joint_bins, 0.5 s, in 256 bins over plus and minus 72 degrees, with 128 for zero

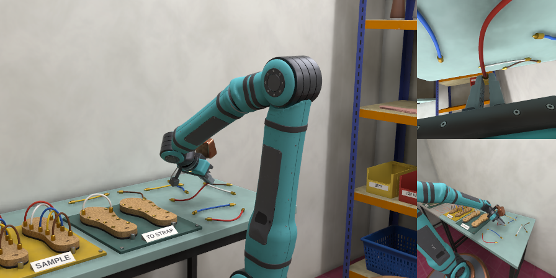R joints -1 -13 136 -58 62 111, 491 -161 78, 15 -75 -64, 98 20 0, 10. Camera -980 1003 627, 77 -61 -21, -62 -79 1

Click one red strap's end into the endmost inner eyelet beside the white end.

119 132 102 167 150 115 1
